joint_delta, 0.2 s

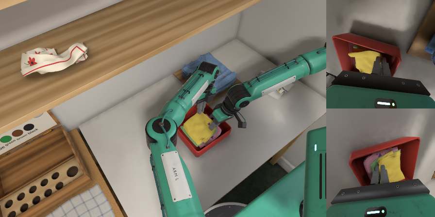R joints 100 50 -116 125 83 -47 74, 484 -135 55, 12 38 -92, -4 92 38, 4. L joints 85 -14 -96 52 94 -100 -110, 586 -145 55, -19 24 -95, 5 -97 -25, 6. Torso joints 547. Base. Camera 134 279 938, 52 -26 -81, -53 -84 -7

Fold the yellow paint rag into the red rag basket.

R501501501501503499498497 L500502501503499502501501 B500500500
